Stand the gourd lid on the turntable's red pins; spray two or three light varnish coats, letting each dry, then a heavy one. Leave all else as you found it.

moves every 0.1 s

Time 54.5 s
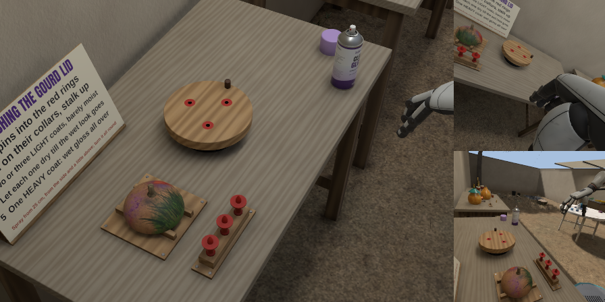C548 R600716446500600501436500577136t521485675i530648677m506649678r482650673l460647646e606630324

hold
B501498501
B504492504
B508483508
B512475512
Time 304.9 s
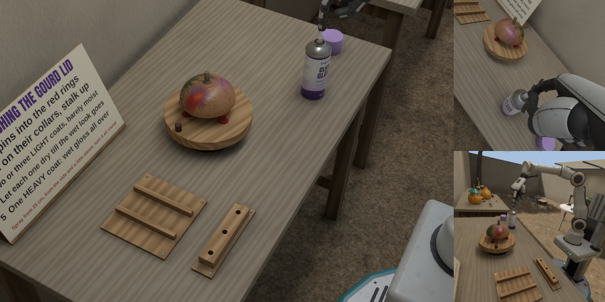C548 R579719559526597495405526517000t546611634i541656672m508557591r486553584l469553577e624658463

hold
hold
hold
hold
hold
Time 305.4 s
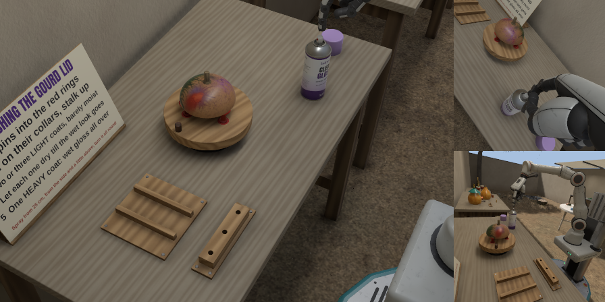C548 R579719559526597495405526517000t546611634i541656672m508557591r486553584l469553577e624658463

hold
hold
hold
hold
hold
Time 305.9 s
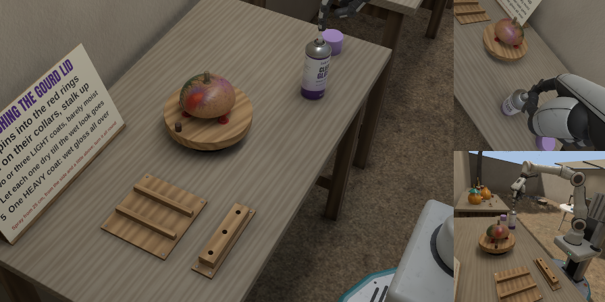C548 R579719559526597495405526517000t546611634i541656672m508557591r486553584l469553577e624658463

hold
hold
hold
hold
hold
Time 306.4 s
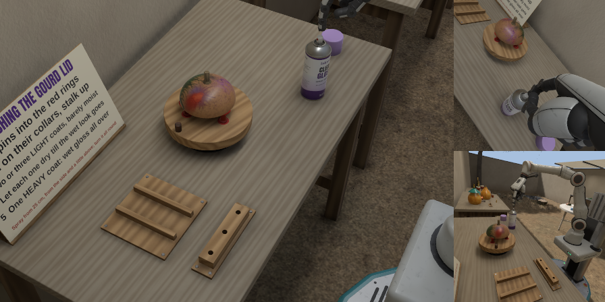C548 R579719559526597495405526517000t546611634i541656672m508557591r486553584l469553577e624658463

hold
hold
hold
hold
hold
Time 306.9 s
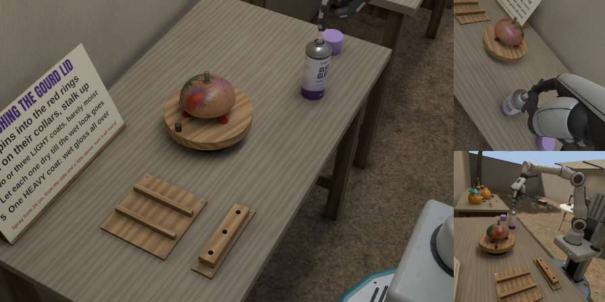C548 R579719559526597495405526517000t546611634i541656672m508557591r486553584l469553577e624658463

hold
hold
hold
hold
hold
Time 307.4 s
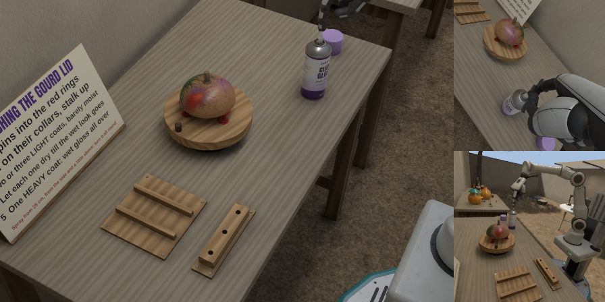C548 R579719559526597495405526517000t546611634i541656672m508557591r486553584l469553577e624658463

hold
hold
hold
hold
hold
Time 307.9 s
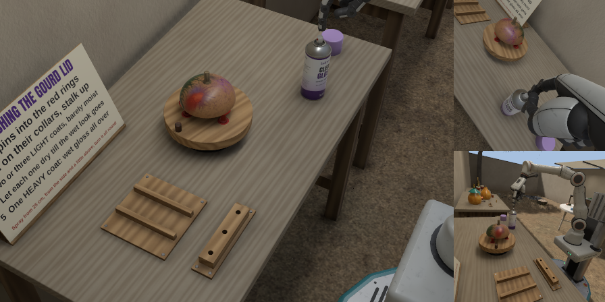C548 R579719559526597495405526517000t546611634i541656672m508557591r486553584l469553577e624658463

hold
hold
hold
hold
hold
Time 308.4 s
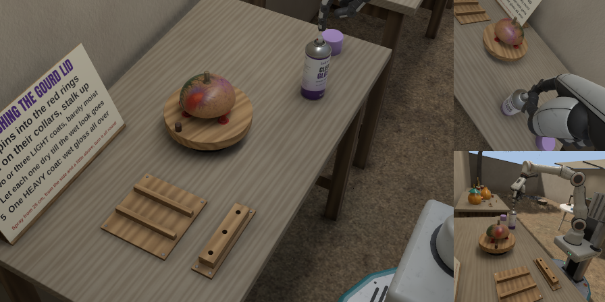C548 R579719559526597495405526517000t546611634i541656672m508557591r486553584l469553577e624658463

hold
hold
hold
hold
hold
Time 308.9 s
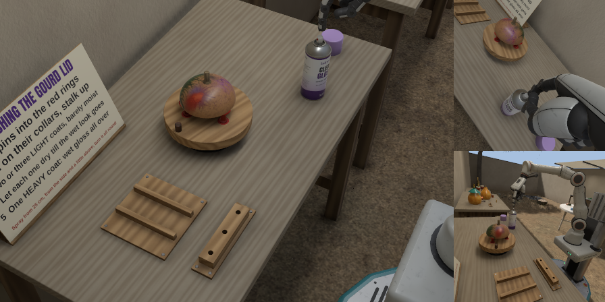C548 R579719559526597495405526517000t546611634i541656672m508557591r486553584l469553577e624658463

hold
hold
hold
hold
hold
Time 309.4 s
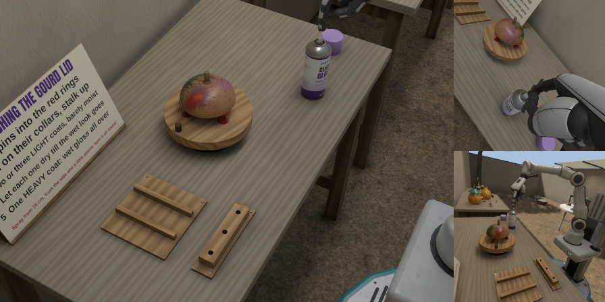C548 R579719559526597495405526517000t546611634i541656672m508557591r486553584l469553577e624658463

hold
hold
hold
hold
hold
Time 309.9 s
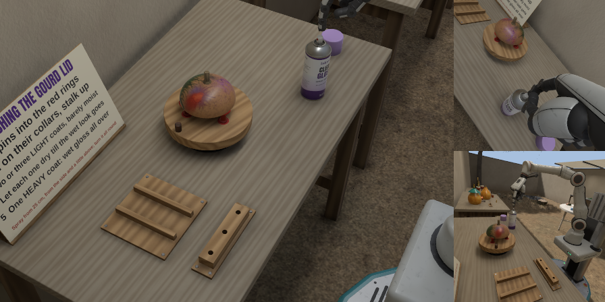C548 R579719559526597495405526517000t546611634i541656672m508557591r486553584l469553577e624658463

hold
hold
hold
hold
hold
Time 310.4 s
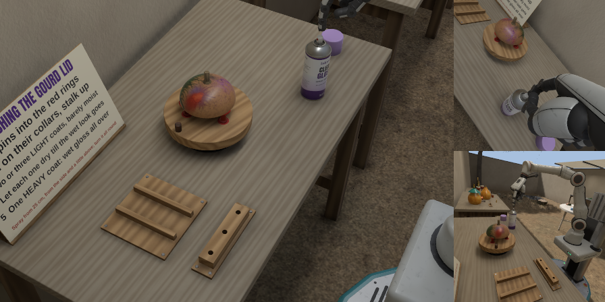C548 R579719559526597495405526517000t546611634i541656672m508557591r486553584l469553577e624658463

hold
hold
hold
hold
hold
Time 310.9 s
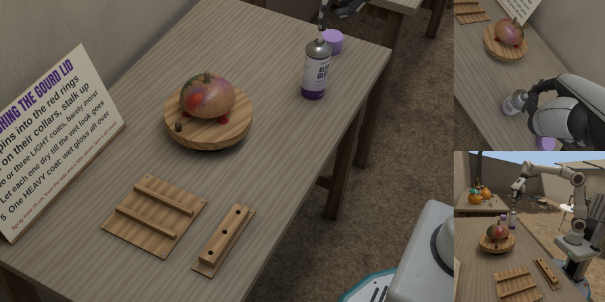C548 R579719559526597495405526517000t546611634i541656672m508557591r486553584l469553577e624658463

hold
hold
hold
hold
hold
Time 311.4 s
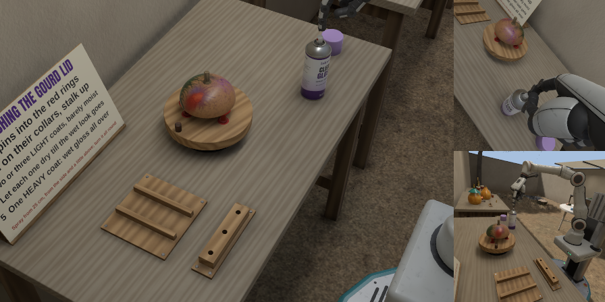C548 R579719559526597495405526517000t546611634i541656672m508557591r486553584l469553577e624658463

hold
hold
hold
hold
hold
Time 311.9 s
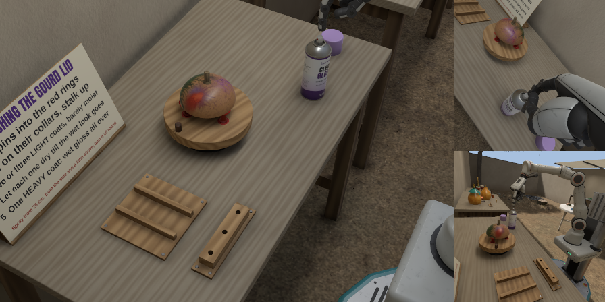C548 R579719559526597495405526517000t546611634i541656672m508557591r486553584l469553577e624658463

hold
hold
hold
hold
hold
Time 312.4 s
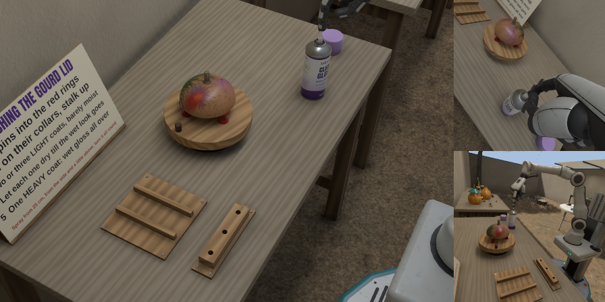C548 R579719559526597495405526517000t546611634i541656672m508557591r486553584l469553577e624658463

hold
hold
hold
hold
hold
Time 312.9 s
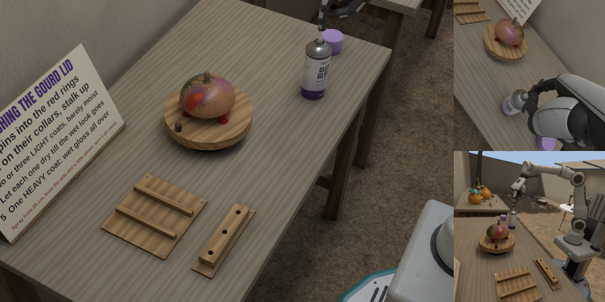C548 R579719559526597495405526517000t546611634i541656672m508557591r486553584l469553577e624658463

hold
hold
hold
hold
hold
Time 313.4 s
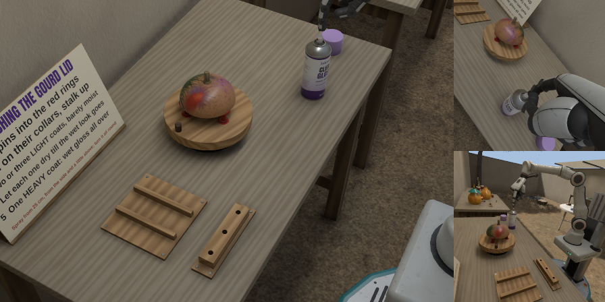C548 R579719559526597495405526517000t546611634i541656672m508557591r486553584l469553577e624658463

hold
hold
hold
hold
hold
